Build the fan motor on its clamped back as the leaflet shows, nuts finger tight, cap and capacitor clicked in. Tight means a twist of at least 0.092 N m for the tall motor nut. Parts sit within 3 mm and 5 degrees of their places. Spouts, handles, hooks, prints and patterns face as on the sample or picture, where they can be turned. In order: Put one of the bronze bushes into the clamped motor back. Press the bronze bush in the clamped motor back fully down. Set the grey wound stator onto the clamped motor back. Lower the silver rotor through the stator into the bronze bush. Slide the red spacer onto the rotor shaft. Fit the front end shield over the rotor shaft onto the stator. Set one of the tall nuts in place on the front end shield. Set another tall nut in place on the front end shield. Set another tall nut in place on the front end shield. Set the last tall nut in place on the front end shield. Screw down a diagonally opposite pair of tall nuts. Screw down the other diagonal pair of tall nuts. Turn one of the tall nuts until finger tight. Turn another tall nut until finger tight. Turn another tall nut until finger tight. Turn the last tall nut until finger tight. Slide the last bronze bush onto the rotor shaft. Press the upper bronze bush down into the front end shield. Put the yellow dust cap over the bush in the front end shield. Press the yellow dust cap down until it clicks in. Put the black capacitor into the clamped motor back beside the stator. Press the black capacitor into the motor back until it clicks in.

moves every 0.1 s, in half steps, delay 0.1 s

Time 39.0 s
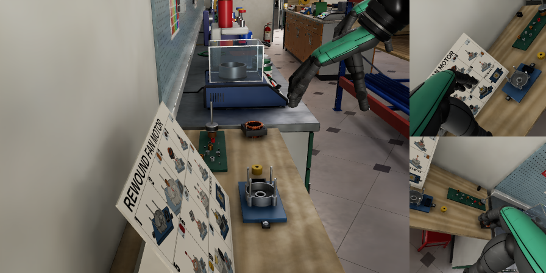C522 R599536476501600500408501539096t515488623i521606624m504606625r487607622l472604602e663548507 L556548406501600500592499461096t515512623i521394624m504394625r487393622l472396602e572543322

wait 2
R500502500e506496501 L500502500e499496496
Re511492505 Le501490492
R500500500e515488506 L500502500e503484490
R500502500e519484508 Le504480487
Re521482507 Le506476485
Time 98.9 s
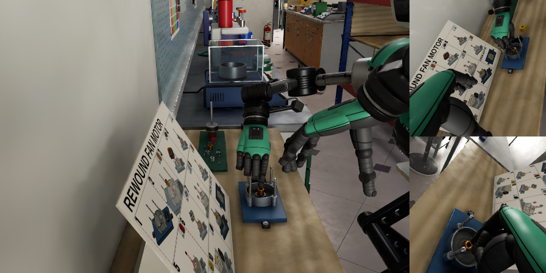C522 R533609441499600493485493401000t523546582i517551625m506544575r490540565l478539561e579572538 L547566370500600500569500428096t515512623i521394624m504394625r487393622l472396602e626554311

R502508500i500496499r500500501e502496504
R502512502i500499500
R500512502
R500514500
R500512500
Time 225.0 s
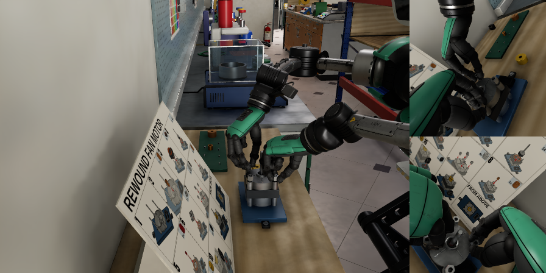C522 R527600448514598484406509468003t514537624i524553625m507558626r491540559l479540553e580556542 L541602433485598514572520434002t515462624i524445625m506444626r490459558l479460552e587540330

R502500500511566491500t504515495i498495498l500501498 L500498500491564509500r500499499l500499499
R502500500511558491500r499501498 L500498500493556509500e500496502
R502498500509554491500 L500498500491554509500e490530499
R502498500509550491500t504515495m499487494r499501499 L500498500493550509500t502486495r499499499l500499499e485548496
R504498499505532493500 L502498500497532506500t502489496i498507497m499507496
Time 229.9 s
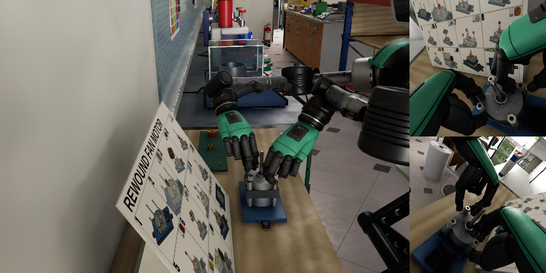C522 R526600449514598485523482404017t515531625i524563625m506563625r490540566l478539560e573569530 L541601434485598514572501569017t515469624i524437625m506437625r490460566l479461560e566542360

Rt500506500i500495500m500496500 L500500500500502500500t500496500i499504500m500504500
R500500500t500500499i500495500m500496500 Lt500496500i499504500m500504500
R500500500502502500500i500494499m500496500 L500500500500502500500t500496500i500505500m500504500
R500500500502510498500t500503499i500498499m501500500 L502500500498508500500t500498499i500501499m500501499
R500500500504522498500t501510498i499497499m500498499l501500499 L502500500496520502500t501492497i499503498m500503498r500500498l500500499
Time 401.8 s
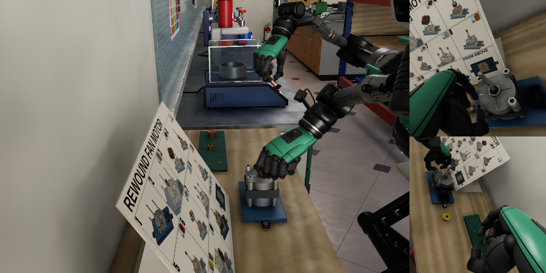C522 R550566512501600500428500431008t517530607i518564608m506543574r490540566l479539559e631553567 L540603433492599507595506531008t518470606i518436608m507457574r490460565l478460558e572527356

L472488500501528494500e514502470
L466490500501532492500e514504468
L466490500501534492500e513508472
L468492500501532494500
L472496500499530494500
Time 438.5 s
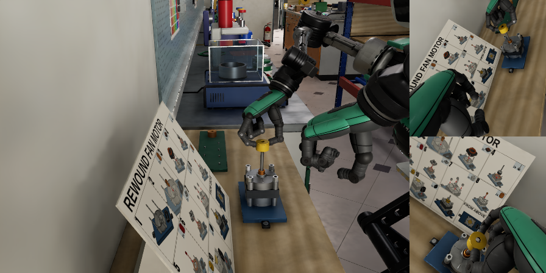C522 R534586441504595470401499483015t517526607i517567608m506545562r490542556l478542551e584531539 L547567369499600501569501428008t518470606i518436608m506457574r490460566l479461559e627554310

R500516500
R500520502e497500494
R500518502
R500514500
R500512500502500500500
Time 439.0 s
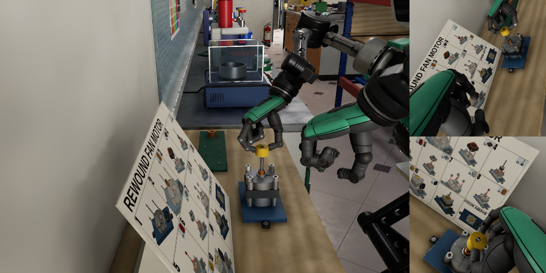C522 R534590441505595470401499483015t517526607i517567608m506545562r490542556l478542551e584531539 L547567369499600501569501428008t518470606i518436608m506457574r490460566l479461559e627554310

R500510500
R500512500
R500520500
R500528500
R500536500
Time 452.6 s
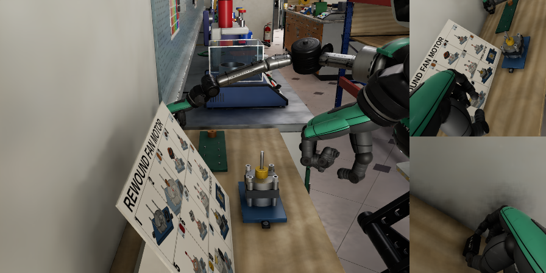C522 R468617541478598502403478510018t515523624i516570625m506544571r490540563l479539557e583553545 L547567369499600501569501428008t518470606i518436608m506457574r490460566l479461559e627554310

R500474500m500500497r500500497e502482500
R500476502m500500497r500500497l500500498e502484500
R500484500
Rm500500497r500501497l500501498
hold
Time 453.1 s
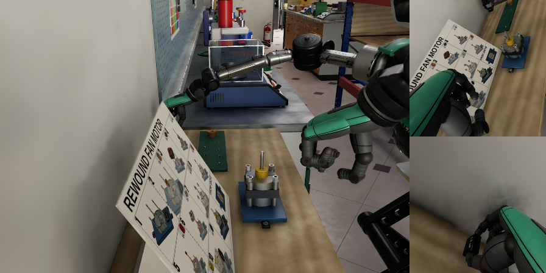C522 R468612541478598502403478510018t515524624i516570625m506544567r491540559l479539554e584550546 L547567369499600501569501428008t518470606i518436608m506457574r490460566l479461559e627554310

hold
R525496471t502517496m500501498r499501499l500501499
R551494439500498500500
R565492421
R568492415r500501499l500501499
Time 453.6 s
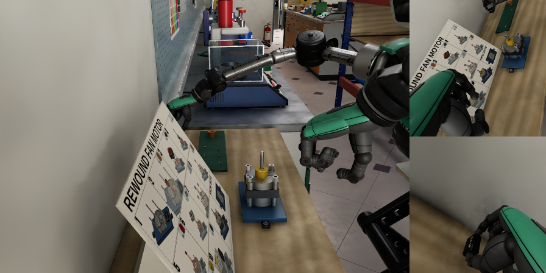C522 R473611535478598502403478509019t515524624i516570625m506544563r490541557l479541552e588548549 L547567369499600501569501428008t518470606i518436608m506457574r490460566l479461559e627554310

R569492411500498498500
R569492411
R569494411500496498500e515494510
R571492410e511488505
R571492410e504490501
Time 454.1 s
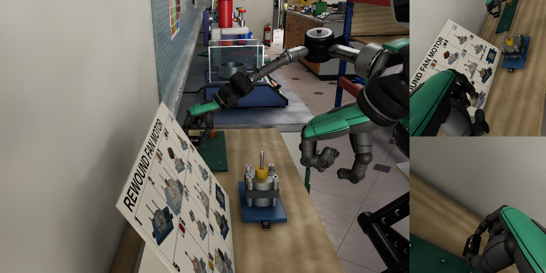C522 R493608509478598502403478507019t515524624i516570625m506545563r490542556l478542551e595546554 L547567369499600501569501428008t518470606i518436608m506457574r490460566l479461559e627554310

R569492411500498498500e498494498
R569496411500496498500e489494491
R569492411e484488486
R569492411e475484479
R571492410500498498500e471484475
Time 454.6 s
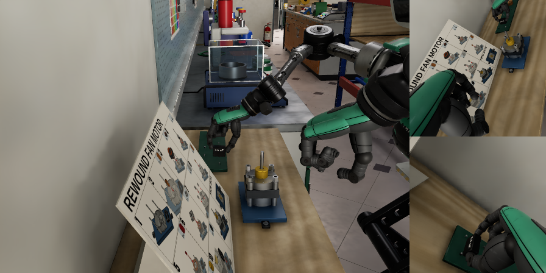C522 R512606485479598501402479505019t515524624i516570625m506545563r490542556l478542551e594544553 L547567369499600501569501428008t518470606i518436608m506457574r490460566l479461559e627554310

R569492411500496498500e465484466
R568492413e458484459
R564494417500498498500e458484453
R559498426e457488451
R540516449500498500500e467498460
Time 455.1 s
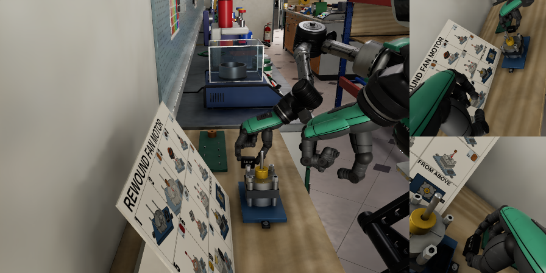C522 R530604462479598501402479503019t515524624i516570625m506545563r490542556l478542551e584539543 L547567369499600501569501428008t518470606i518436608m506457574r490460566l479461559e627554310

R519530473500498500500
R507524491
hold
hold
hold
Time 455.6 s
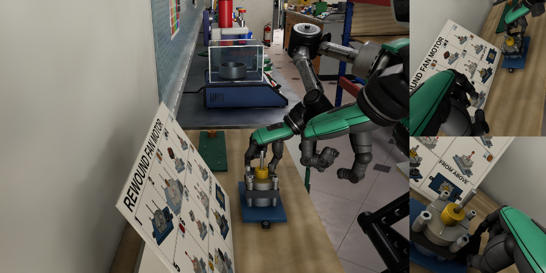C522 R534609457480598500402480503019t515524624i516570625m506545563r490542556l478542551e578540537 L547567369499600501569501428008t518470606i518436608m506457574r490460566l479461559e627554310

R500502500500500498500t503520495i502481495r500501500
R498504502499498494500t503528491i503474491
R498506502t503529490i503473490
R498506500t503530490i504472490
R500506500
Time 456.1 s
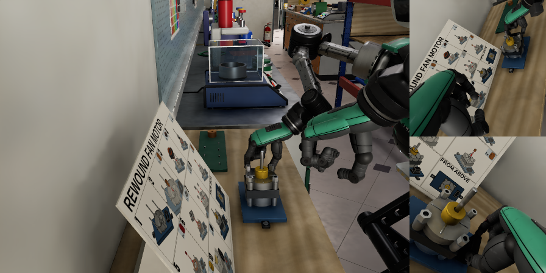C522 R534610457482598500402482502018t516524624i514569625m506545563r490543556l478542551e579541538 L547567369499600501569501428008t518470606i518436608m506457574r490460566l479461559e627554310

R500506500
R500508500
R500510500
R502512500
R500514502
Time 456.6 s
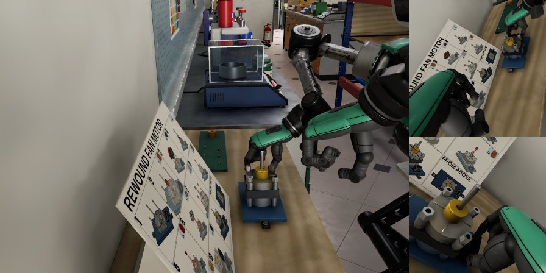C522 R535611457482598500402482501018t516524624i514569625m506545563r490543556l478542551e578542537 L547566369499600501569501428008t518470606i518436608m506457574r490460566l479461559e627554310

hold
R498510502
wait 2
Rt501516496i502485496
Rt500499500i500499500
Ri500501500
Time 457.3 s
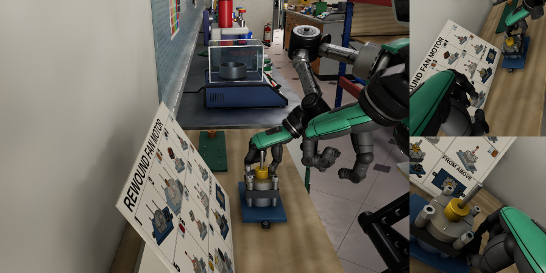C522 R535612457482598500402482501018t515524624i514569625m506545563r490543556l478542551e578542537 L547567369499600501569501428008t518470606i518436608m506457574r490460566l479461559e627554310

Rt500499500i500501500
Rt500499500i500502500
Rt500499500i500503500
Rt500497500i500504500m500499504r500498503l500499503
Rt500497500m500498507r500497504
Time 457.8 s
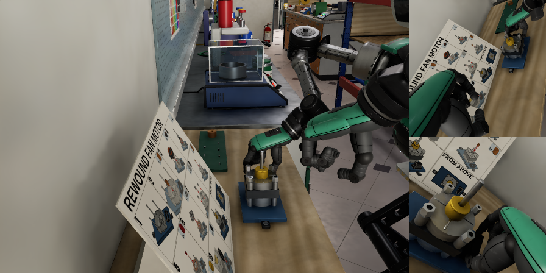C522 R534613457482598500402482502023t515520624i514572625m506545563r490543556l478542551e578543537 L547567369499600501569501428008t518470606i518436608m506457574r490460566l479461559e627554310

Rt500498500m500499509r500498506l501498506
Rl500499503
Rm500501504r500500502
Rm500500502r500500502l500500502
R502492500m500500502r500500502
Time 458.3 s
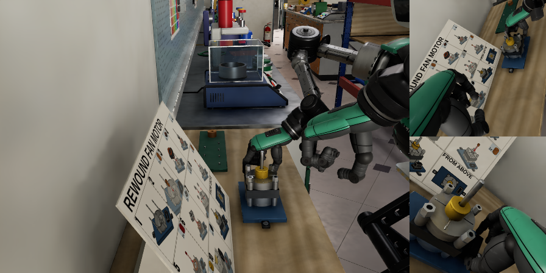C522 R534613457482598500402482502026t515518624i514575625m506543572r490540562l478540556e578543537 L547567369499600501569501428008t518470606i518436608m506457574r490460566l479461559e627554310

R502480500
R500472500i501500500r500500502l500500502
R500470500r500500502e506482499
R500476500e506480501
R500488500e502490498
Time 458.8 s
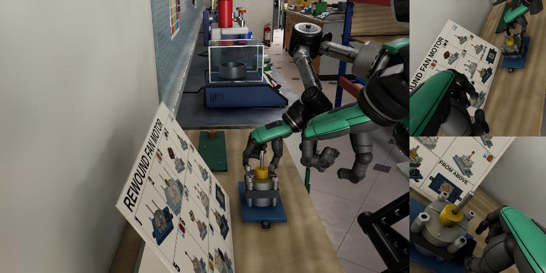C522 R534607457482598500402482502026t515518624i515575625m506543574r490540565l478540559e579540538 L547567369499600501569501428008t518470606i518436608m506457574r490460566l479461559e627554310

hold
hold
hold
R504502501499500510500
R508504501501500522500
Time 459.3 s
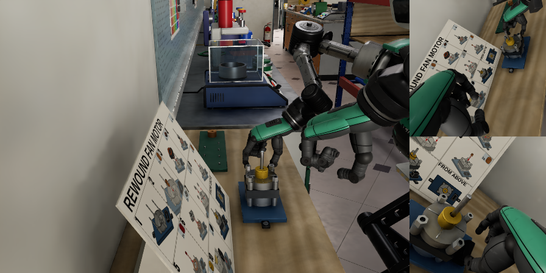C522 R534607457481598500402481502026t515518624i515575625m506543574r490540566l478540559e580539538 L547567369499600501569501428008t518470606i518436608m506457574r490460566l479461559e627554310

R510504499501500524500
R508504497501500522500
R506508499500498514500
R504512499
R502514500500500502500
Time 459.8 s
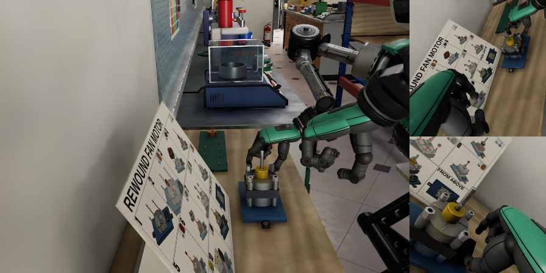C522 R536608457465593500407465501026t515518624i515575625m506543574r490540566l478540559e578542537 L547567369499600501569501428008t518470606i518436608m506457574r490460566l479461559e627554310

R500514500
R500514500
R500514500
hold
R500502502
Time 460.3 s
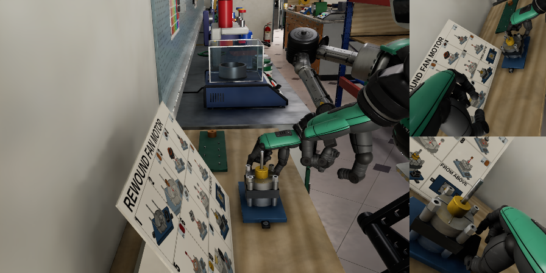C522 R536612457464593500407464501026t515518624i515575625m506543574r490540566l478540559e577544536 L547567369499600501569501428008t518470606i518436608m506457574r490460566l479461559e627554310

hold
R500500500
Rt500503500i500499500
Rt500505500i500496500
Rt500505500
Rt500505500
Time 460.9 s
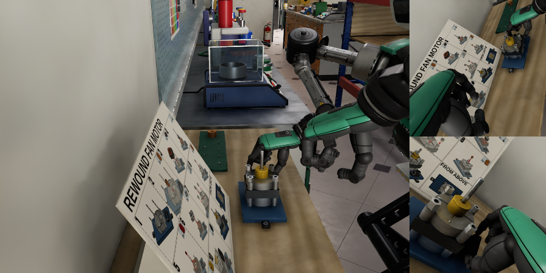C522 R536612457464593500407464501022t515521624i515573625m506543574r490540566l478540559e577544536 L547567369499600501569501428008t518470606i518436608m506457574r490460566l479461559e627554310

Rt500504500i500497500
Rt499500500i500501500
Rt500506499i500493499m500500499r500500499
Rt501514497i502486497m500500497r500500497l501500498
Rt502520494i502481495
Rm500500497r500500497l501501497
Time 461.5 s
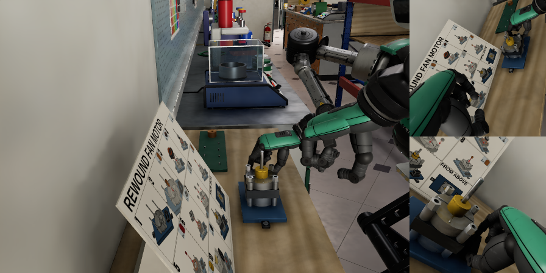C522 R536612457464593500407464501018t515524624i515570625m506543573r490540565l478540559e577544536 L547567369499600501569501428008t518470606i518436608m506457574r490460566l479461559e627554310

Rt502520495i502481495m500500497r500500497
Rm500500497l500500498
Rm500500497r500500497l500500498
R500498500m500500497l500500498
Rm500500497r500500497l500501498
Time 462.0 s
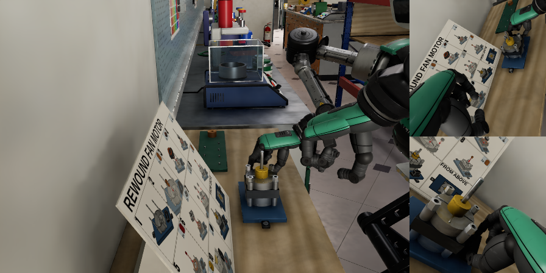C522 R536612457464593500407464501017t515525624i515570625m507543568r490540561l479540555e577544536 L547567369499600501569501428008t518470606i518436608m506457574r490460566l479461559e627554310

hold
R502498500m500500497r500501498l500501498
R502494500
R500488500
R500486500m500501499r499501499l500500499e504490501
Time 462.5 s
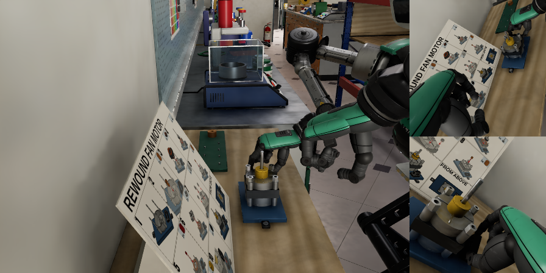C522 R536612457464593500407464501017t515525624i515570625m507543564r491541558l478541553e577544536 L547567369499600501569501428008t518470606i518436608m506457574r490460566l479461559e627554310

R500488500e504488499
R500492500 Le500500500
Rt501519495r500501499
hold
hold
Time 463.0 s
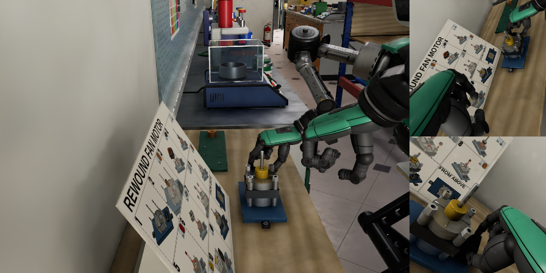C522 R536609457464593500407464501017t515525624i515570625m507544563r490542556l478541551e577543536 L547567369499600501569501428008t518470606i518436608m506457574r490460566l479461559e627554310

R500498502499500494500
R498496502498500486500e509488507
R494496501499500478500 Le500500500
R492496501498500470500
R490500501498500468500e507490505
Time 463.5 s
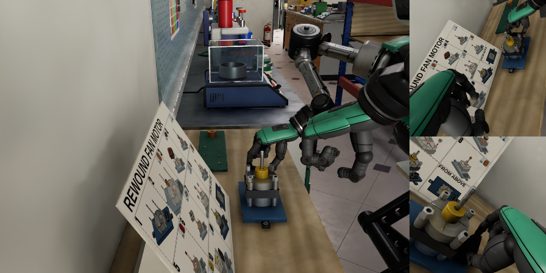C522 R535609457473596500404473501017t515525624i515570625m507544563r490542556l478541551e579541537 L547566369499600501569501428008t518470606i518436608m506457574r490460566l479461559e628553310

R488494502498500470500e506482501
R494496501499498474500
R498494500498498482500
R500500500499500490500
hold
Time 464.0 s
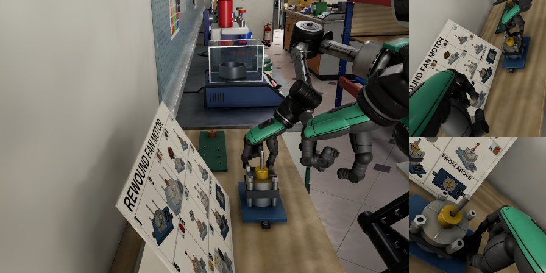C522 R534608457498600498400498501017t515525624i515570625m507544563r490542556l478541551e580539538 L547567369499600501569501428008t518470606i518436608m506457574r490460566l479461559e627554310

hold
hold
R502502500t502523493i503476493
R502506500t504535485i506465485
R502508500t505539483i507461483
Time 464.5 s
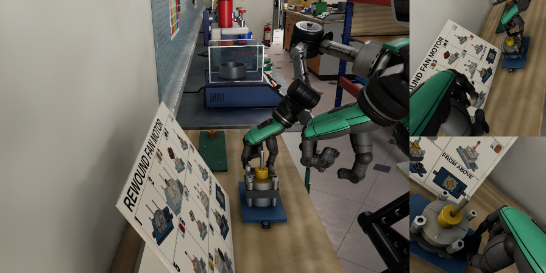C522 R534609457499600498400499501017t515525624i515570625m507544563r490542556l478541551e580539538 L547567369499600501569501428008t518470606i518436608m506457574r490460566l479461559e627554310

R500508500t505540482i508460482m500501500
R500508500r500501500
R500508500500502502500
R500508500
R500512500500500500500
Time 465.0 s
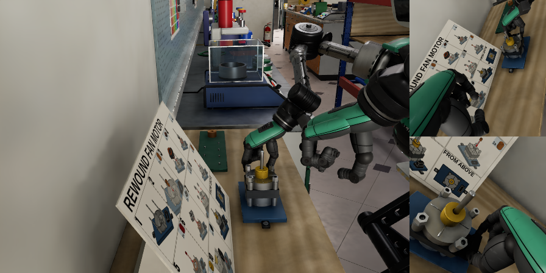C522 R534611457499600498400499501017t515526624i514570625m507545563r490543556l478541551e579540538 L547567369499600501569501428008t518470606i518436608m506457574r490460566l479461559e627554310

R498514500
R498516502
R498520502
R498520502
hold
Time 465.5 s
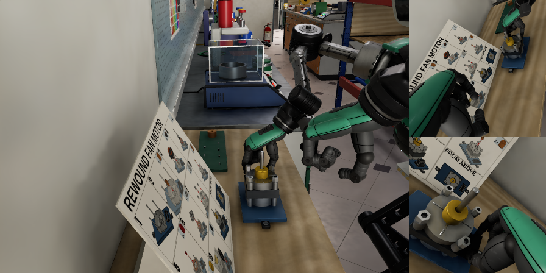C522 R534612457498600498400498501017t515526624i514570625m507545563r490543556l478541551e579541538 L547566369499600501569501428008t518470606i518436608m506457574r490460566l479461559e627554310

R498518502
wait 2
R499520504
R499524504
R499526504
R499528504
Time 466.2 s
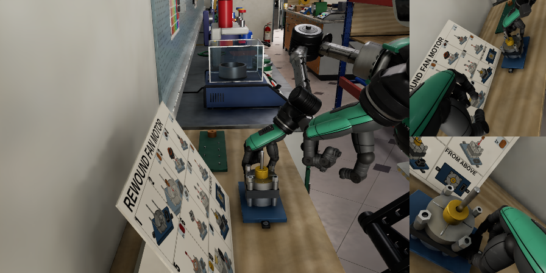C522 R534613456498600498400498501016t515526624i514570625m507545563r490543556l478541551e579541538 L547566369499600501569501428008t518470606i518436608m506457574r490460566l479461559e627554310

R499532504
R499534506
hold
hold
R498522502
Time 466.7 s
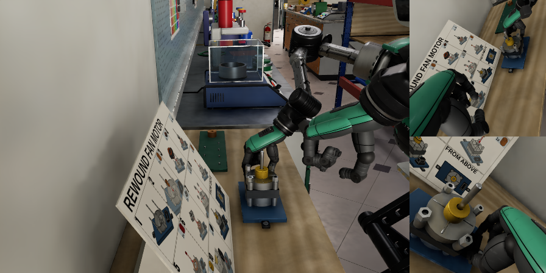C522 R534614457497600498400497501016t515526624i514570625m507545563r490543556l478541551e579542538 L548566369499600501569501428008t518470606i518436608m506457574r490460566l479461559e627554310

R498516502
R498512502
R498506502e499492496
R498502502e499492494
R500498500
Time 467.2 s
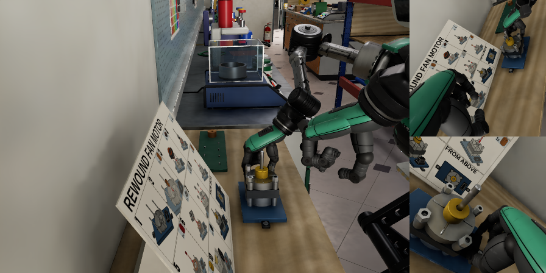C522 R534613457498600498400498501017t515526624i514570625m507545563r490543556l478541551e579541538 L547567369499600501569501428008t518470606i518436608m506457574r490460566l479461559e627554310

hold
R498498502
hold
hold
R500498500t503531489i505469489 Lt499503500i500498499
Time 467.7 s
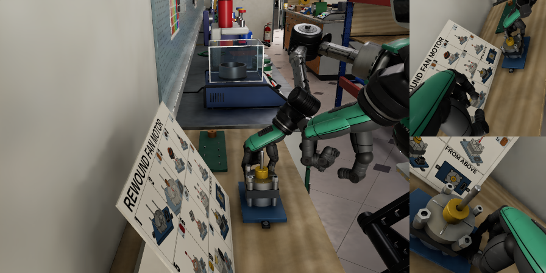C522 R534613457499600498400499501017t515526624i514570625m507545563r490543556l478541551e579541538 L547566369499600501569501428008t518470606i518436608m506457574r490460566l479461559e627554310

Rt501511498i502489498 Lt499509502i499492500
Rt500499500i500501500 Lt497513501i498487500
Rt500499500i500501500 Lt498513502i498487502
Rt500499500i500502500 Li499492501
Rt500499500i500502500
Rt500494500i500505500m500499502r500499501l500499501 Li500499500
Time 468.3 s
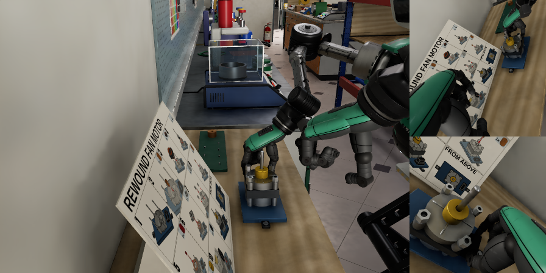C522 R534613457499600498400499501021t515523624i514572625m507545563r490543556l478541551e579541538 L547567369499600501569501428030t515484608i516422609m506457574r490460566l479461559e627554310

Rt500488499i500509500m500499505r500500503l500499504
Rt500491500i500507500m500498507r500498506l500499503
Rt500496500i501503500m500499507r500499503l501499506
Ri501499500m500500506r500497504l501499504
Rr500498504l501499504
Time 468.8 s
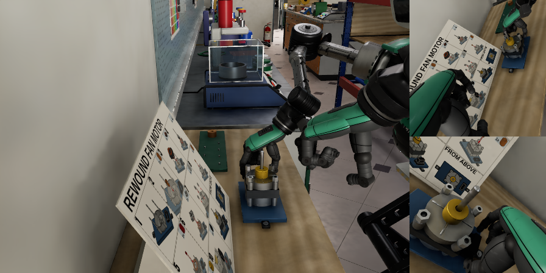C522 R534613457499600498400499501034t515513624i514581625m507543569r490542560l478540554e579541538 L547567369499600501569501428031t515485608i516421609m506457574r490460566l479461559e627554310

Rm500500503
hold
R500496500r500501502l500500501
R500482502
R501466504
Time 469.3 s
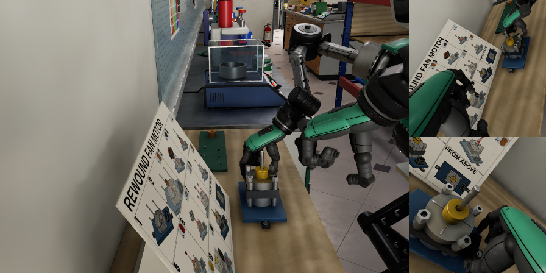C522 R534613457499600498400499501032t515514624i515579625m507543574r490539565l479539559e579541538 L547567369499600501569501428031t515485608i516421609m506457574r490460566l479461559e627554310

R506458517500492500500
R510454535500484500500
R517448558502478498500
R521440574502472498500
R524438580500468498500e605514577
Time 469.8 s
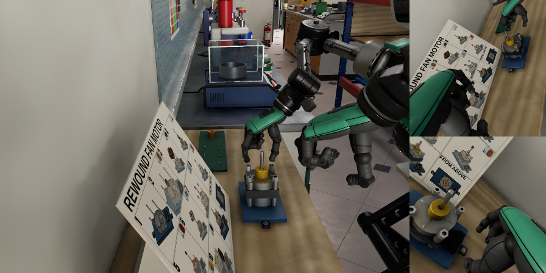C522 R536602464499600498400499491032t515514624i515579625m507543574r490540566l479539560e589539547 L547567369499600501569501428031t515485608i516421609m506457574r490460566l479461559e627554310

R524440580500466498500e605522565
R524440580502466498500e599528552
R524440580502466498500
R522438580502466498500
R522438580502466498500
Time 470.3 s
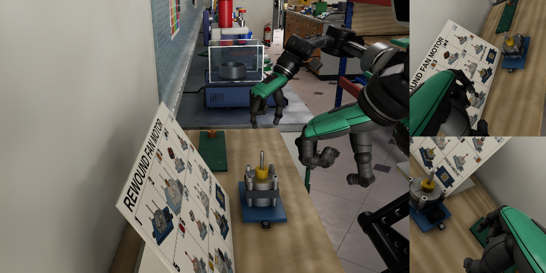C522 R542587483500600498407499465032t515514624i515579625m507543574r490540566l479539560e616545564 L547567369499600501569501428031t515485608i516421609m506457574r490460566l479461559e627554310

R522438580502466498500
R522440580502468498500
R521442574502470498500
R518450564502472498500
R511470539502482498500
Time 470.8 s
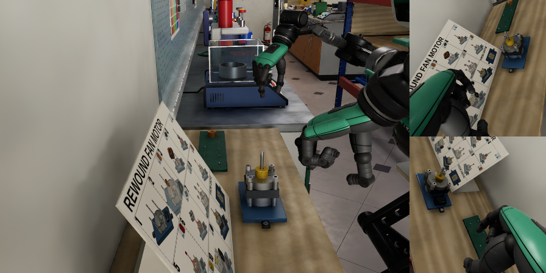C522 R549569506500600499423499436032t515514624i515579625m507543574r490540566l479539560e630553567 L547567369499600501569501428031t515485608i516421609m506457574r490460566l479461559e627554310

R504490514
hold
hold
hold
hold
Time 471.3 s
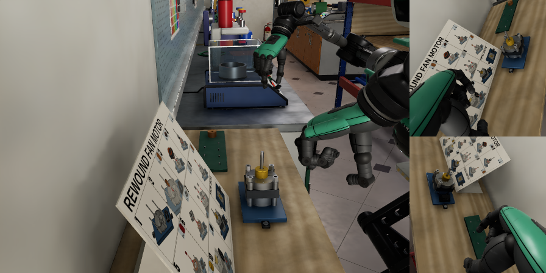C522 R550565511501600500428500430032t515514624i515579625m507543574r490540566l479539560e631553567 L547567369499600501569501428031t515485608i516421609m506457574r490460566l479461559e627554310

hold
hold
hold
hold
hold
